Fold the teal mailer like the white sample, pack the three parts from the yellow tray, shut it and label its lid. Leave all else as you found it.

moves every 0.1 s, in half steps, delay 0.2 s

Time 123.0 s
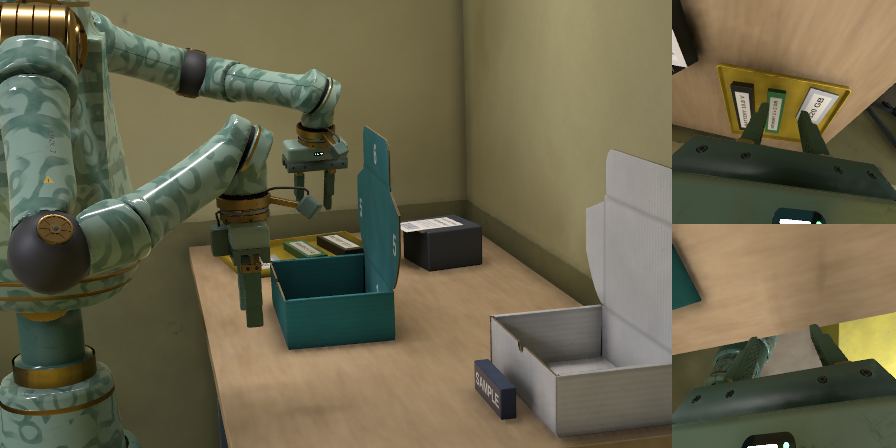C513 R466618601499600500519500402069e418581550 L484613760492597522405499470042e427551784

L532532619501492498500
L524548617501492498500
L515554608501492498500
L507536567
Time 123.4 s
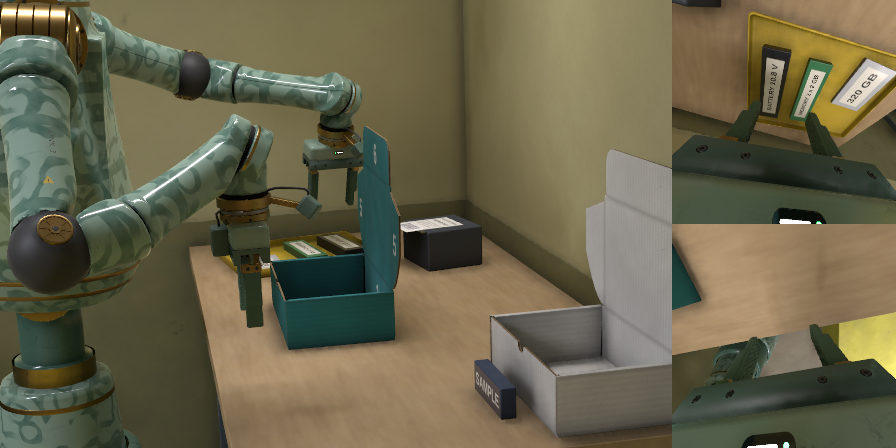C513 R466618601499600500519500402069e418581550 L491618785490597521407498464064e426552784

L502514526
L502502501504500497500
hold
hold
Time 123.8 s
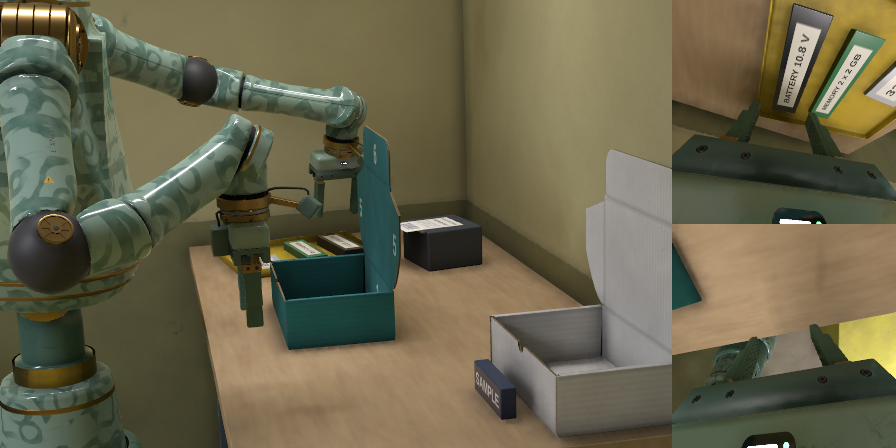C513 R466618601499600500519500402069e418581550 L493625797489597521408498462064e428554781

hold
hold
R496500498
hold
hold
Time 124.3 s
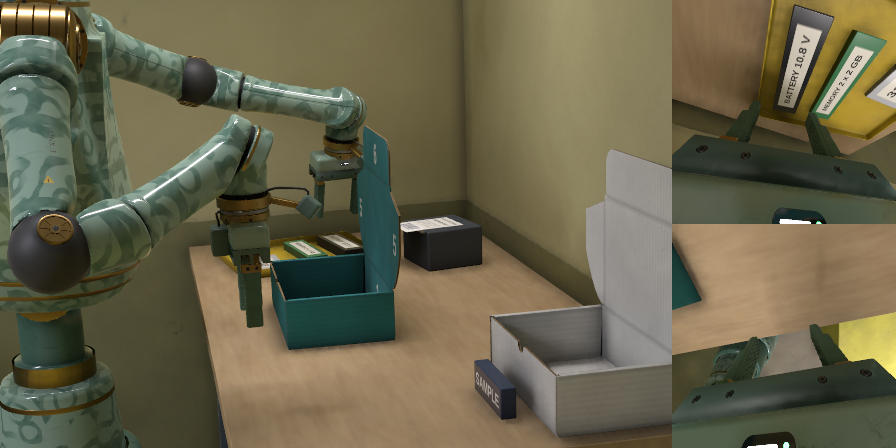C513 R466618601499600500519500402069e418581550 L493625797490597522408499462064e428555781

hold
B500497500
B500489500
B499482500
B499483500
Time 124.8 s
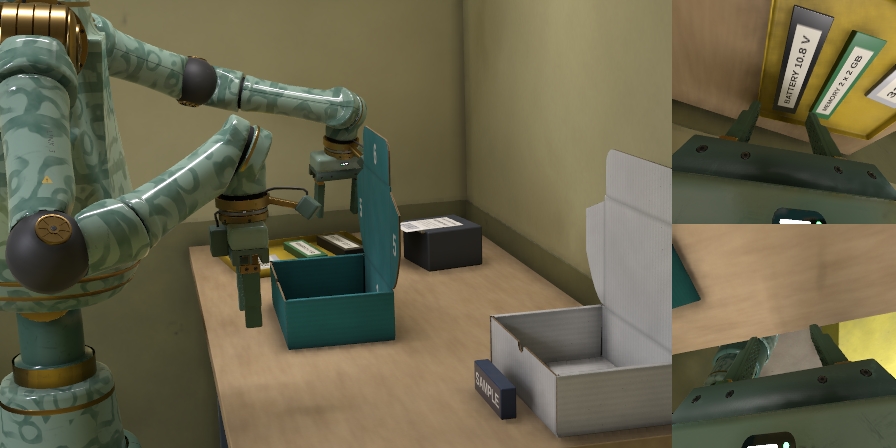C513 R466618600499600500519500402069e418581550 L493625796490597522408499462064e428555781

B500491500
R498498504
hold
hold
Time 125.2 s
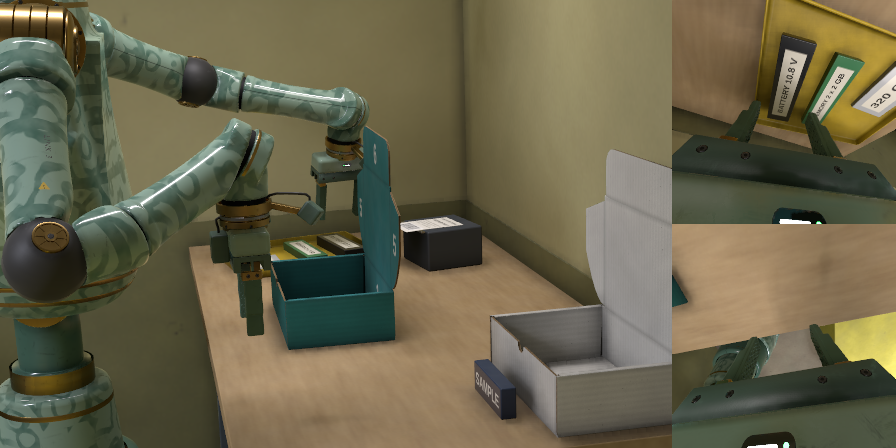C513 R467618593499600501519501402069e418581544 L494624789490597523408499462064e429555775

hold
hold
hold
hold
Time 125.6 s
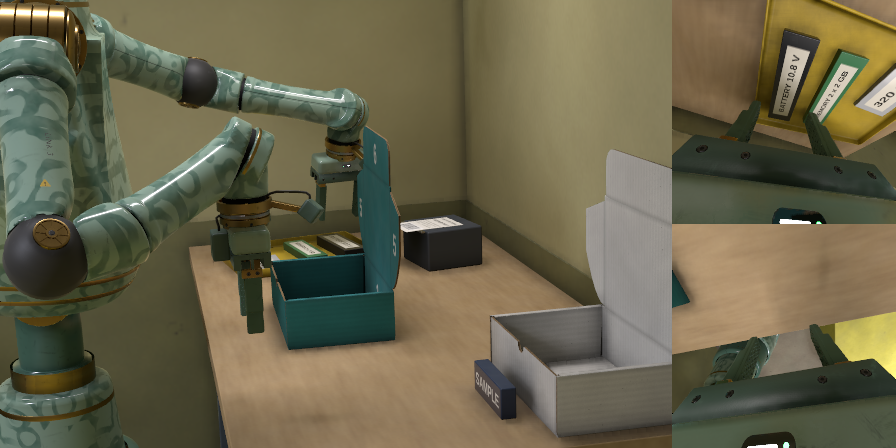C513 R467618594499600500519500402069e418581544 L494625790490597522408499462064e429555775

hold
hold
L500542491
L503580486
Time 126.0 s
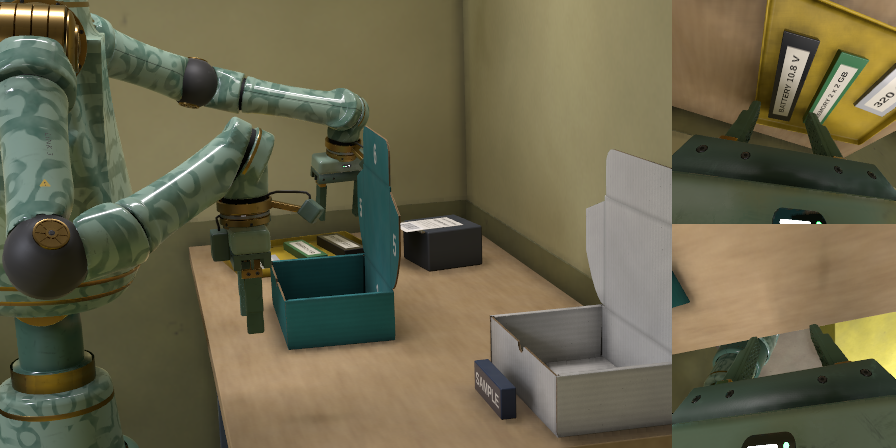C513 R467618594499600500519500402069e418581544 L494625791490597522408499462064e429555775

L501572489
L500542496
L498524499
L498520499
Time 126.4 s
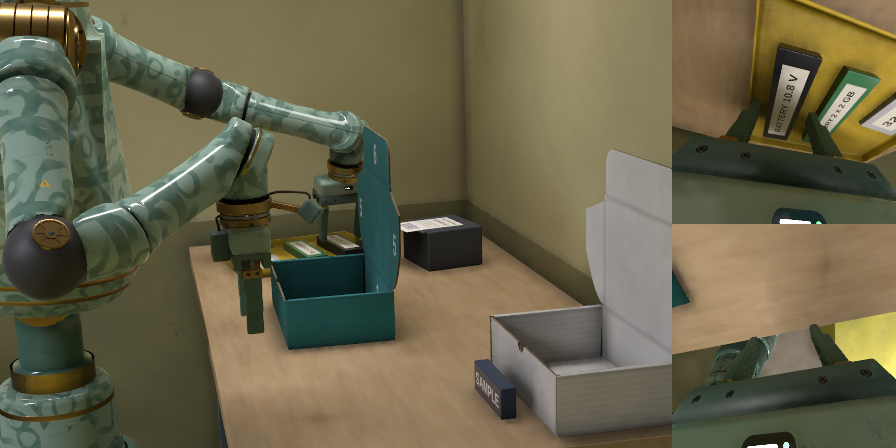C513 R467618594499600500519500402069e418581544 L494637788489597522408499461064e431560770

hold
hold
hold
L500500500500500500496
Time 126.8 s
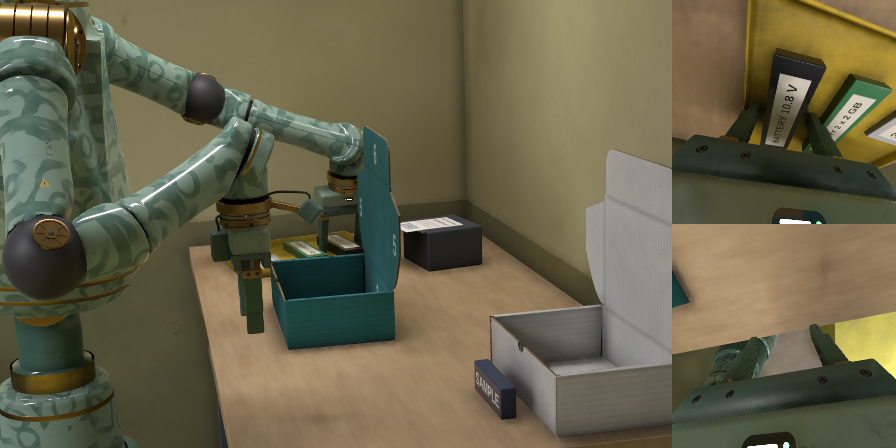C513 R467618594499600500519500402069e418581544 L494641788490597522408499461064e432562768

hold
L500498500500500500496
hold
L499498502500500500496
